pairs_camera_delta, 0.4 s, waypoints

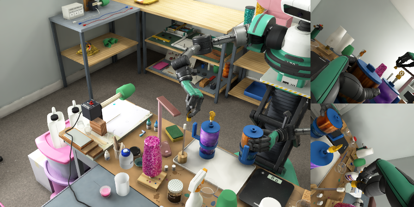R 149 42 1245, -24 96 16, 75 29 -59, 0, tips 15 39 124, 24 52 125, 6 52 125, -10 43 56, -22 42 51. L 427 150 1325, -99 -5 16, 16 -37 91, 69, tips 37 -6 123, 21 -92 124, 3 -88 125, -14 -85 122, -28 -85 109. Base. Camera 1051, 0 -81 -58

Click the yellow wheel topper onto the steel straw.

R: position x=-12 y=+1 z=+6 rotation rx=+0.1 ry=+0.0 rz=+0.2 thumb thumb_x=+5 thumb_y=+40 thumb_z=-24 index index_x=-5 index_y=-22 index_z=-11 middle middle_x=-2 middle_y=-20 middle_z=-14 ring ring_x=+0 ring_y=+0 ring_z=+0 little little_x=+1 little_y=-1 little_z=+1 | L: position x=+0 y=+5 z=+3 rotation rx=-0.1 ry=+0.1 rz=+0.0 grip=-15 thumb thumb_x=-7 thumb_y=-60 thumb_z=-19 index index_x=+1 index_y=+41 index_z=-5 middle middle_x=+1 middle_y=+20 middle_z=-3 ring ring_x=+1 ring_y=+9 ring_z=+0 little little_x=-2 little_y=-2 little_z=+0 | base forward=+0 left=-1 turn_left=+0.0
